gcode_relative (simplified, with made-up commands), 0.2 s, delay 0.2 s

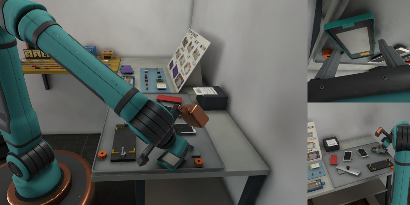R 598 -267 33, 47 35 -81, -60 80 0, 77. Camera 404 -705 473, 22 85 -49, 97 -23 3

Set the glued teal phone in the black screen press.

G91 G1 X0.0 Y0.0 Z0.0 A0.4 B0.2 C0.0 S67.0
